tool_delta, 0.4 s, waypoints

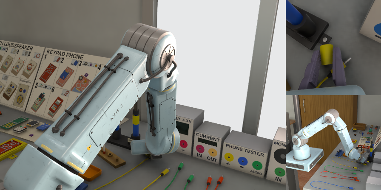R 37 548 934, -13 63 76, 99 0 17, 23. Camera 568, 1 35 94, 100 -2 0

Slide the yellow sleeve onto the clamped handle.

R568448430514481485491
